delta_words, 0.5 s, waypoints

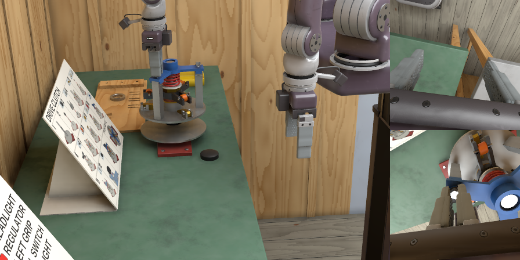R -127 612 1725, 0 100 0, 17 0 98, 12. L 198 606 1237, 0 100 0, 9 0 -100, 94. Base. Camera 856, -1 42 91, 100 3 0

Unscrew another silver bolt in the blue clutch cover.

R left 1 down 1 away 1 cw 2 open 11 L right 0 tipaway 0
